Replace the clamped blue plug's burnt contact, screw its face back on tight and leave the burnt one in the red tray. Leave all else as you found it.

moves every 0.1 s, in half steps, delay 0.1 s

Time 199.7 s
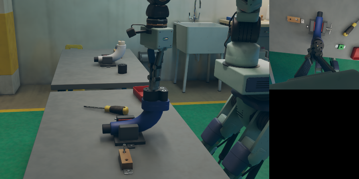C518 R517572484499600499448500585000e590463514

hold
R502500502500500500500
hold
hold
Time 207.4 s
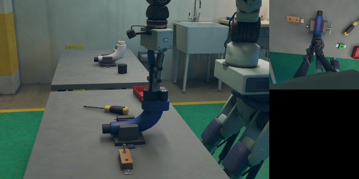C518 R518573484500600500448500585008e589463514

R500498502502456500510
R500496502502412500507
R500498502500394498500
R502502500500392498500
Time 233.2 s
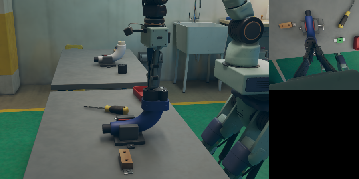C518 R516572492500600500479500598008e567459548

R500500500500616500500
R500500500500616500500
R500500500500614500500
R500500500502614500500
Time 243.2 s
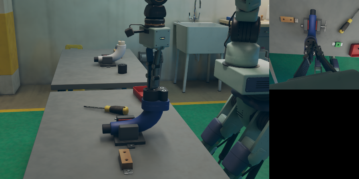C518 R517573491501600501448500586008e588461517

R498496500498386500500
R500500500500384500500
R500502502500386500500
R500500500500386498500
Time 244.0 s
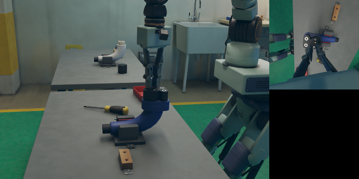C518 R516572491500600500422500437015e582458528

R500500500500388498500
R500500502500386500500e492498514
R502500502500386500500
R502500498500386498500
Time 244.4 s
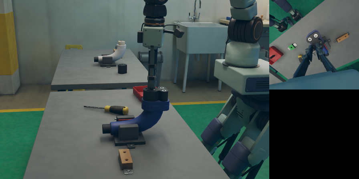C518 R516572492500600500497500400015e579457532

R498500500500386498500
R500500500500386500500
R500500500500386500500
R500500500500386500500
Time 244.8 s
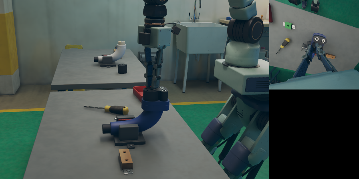C518 R516572492500600500573500432015e577457536

R500500500500386498500
R500500500500386498500
R500500500500386500500
R500500500500386500500
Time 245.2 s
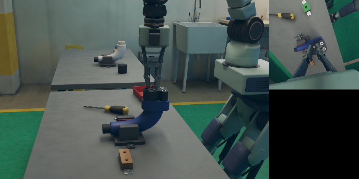C518 R516572491500600500599500511015e574457539

R502500500500386500500
R500500500500386498500e490502514
R500500500500386498500
R500500500498386500500
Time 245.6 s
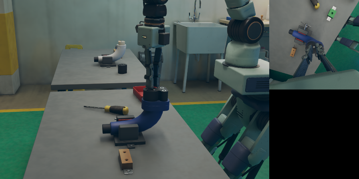C518 R516572492500600500557500582015e571458543

R500500502498386500500
R500500500500386500500
R500502498500386500500
R500502500500392500500
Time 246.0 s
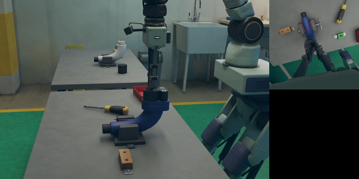C518 R516572492500600500475500597015e568459547

R500502502500432500500
R500500500
hold
hold
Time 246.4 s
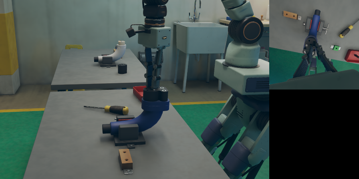C518 R516572492500600500438499579015e565460550

R500500500500548500485
R500500500500596500500
R500500498500614500500
R500500500500614500500
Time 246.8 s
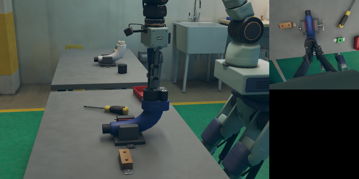C518 R516572492500600500479500598008e567459548

R500500500500614500500
R500500500500614500500
R500500500502616500500
R500500500502614500500
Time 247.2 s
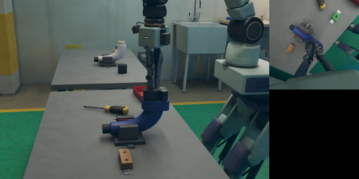C518 R516572491500600499561500579008e570458544

R500500502502614500500
R500500502500614502500
R500500502500614502500
R500500502502614500500e516498476
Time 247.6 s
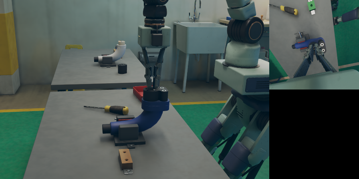C518 R516573491500600499600501506008e573458540

R500500502502614500500
R500500502500614500500
R502500502500614500500
R502500502500614500500
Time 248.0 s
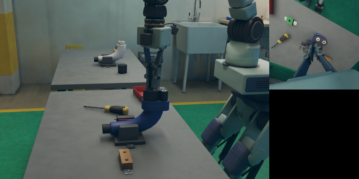C518 R516573491500600499570500429008e576457536

R502500500500616500500
R502500500502614500500
R502500500500614500500
R502500500500614500500
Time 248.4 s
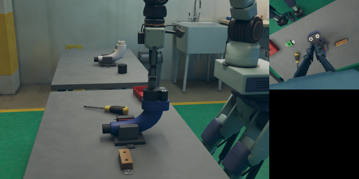C518 R516573491500600500492500400008e579457532

R502500500500614500500
R502500500500614500500
R502500498500614500500
R500498498500616500500
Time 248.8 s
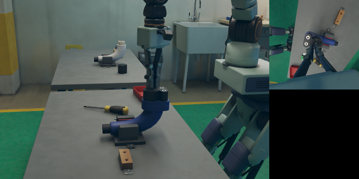C518 R516573492500600500419500441008e581458528

R500498498500614502500
R500498498500614502500
R500498498500614502500e520508472
R500498498500614502500
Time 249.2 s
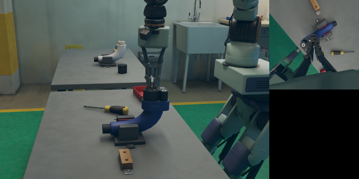C518 R516573492500600500403500523008e584459524

R500498498500614502500
R498498498500606502500
R498498498500566502500
hold
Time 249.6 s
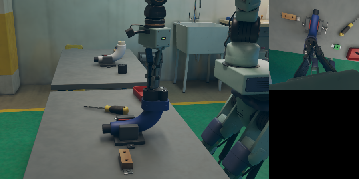C518 R517573491500600500448500585008e588461518

R498498498500504500500
hold
hold
R498496498498458500510
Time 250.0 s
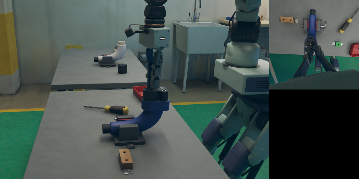C518 R517573491501600501452500588008e589462517

R498494498498416500507
R500496500500400500500
R500500502500402500500
R500502502500402500500
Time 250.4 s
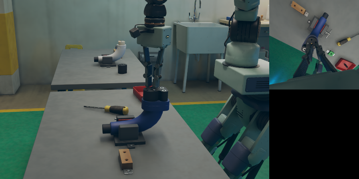C518 R516572491500600500412500548015e587460521

R500500502500402500500
R500500500500402498500
R500502500500404498500
R500504500500404500500
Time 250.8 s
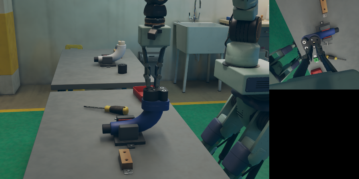C518 R516572491500600500403500476015e584459525

R502502500500410500500
R500500500500444500500
R498500500500478500500
R500500500
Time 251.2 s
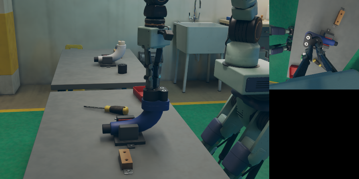C518 R516573491500600500428500431015e582458529

hold
hold
hold
R500500500500550500485
R500500500500598500500
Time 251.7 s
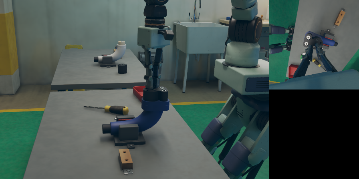C518 R516573491500600500425500434015e581458529

R500500498500616500500
R500500498500618500500e520506472
R500500498500618502500
R500500498500616502500
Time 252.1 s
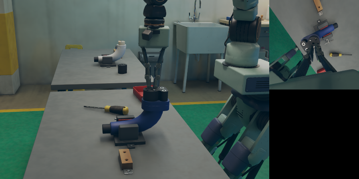C518 R516573491501600500401501515008e584459524

R500500500500616502500
R500500500500610502500
R500500500500570500500
R500500500500526500500
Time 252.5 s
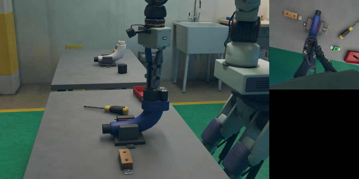C518 R516573491500600500442500581008e588461518

hold
hold
hold
R502500500500500500510
R502500500500500500509
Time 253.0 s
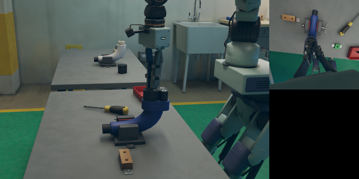C518 R516573491500600500446500584008e588461518

hold
hold
R498486502500496500500
R496464504500488498500
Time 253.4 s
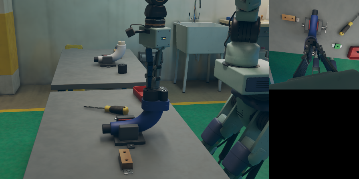C518 R517573491500600500446500584017e588461518

R492446514502474498540
R484438526504454496540
R477458540506434496540
R465496556506422496532
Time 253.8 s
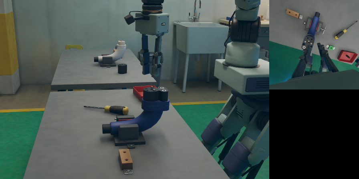C518 R514561495501600502425500567037e589458522

R461528565508418494500
R457542571508414496500
R457548569508416498500
R459548571508416500500
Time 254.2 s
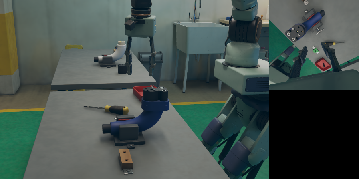C518 R505567509501600508401500511062e581459526

R459550571508414502500
R457548571508414504500
R459552567508416504500
R463562561506416504500
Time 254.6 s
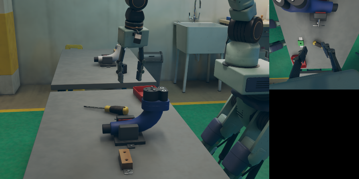C518 R496578525493599512414500449062e573461530

R469570550506422506500
R479572538504434506500
R486564524502448504500
R490550514502462504500
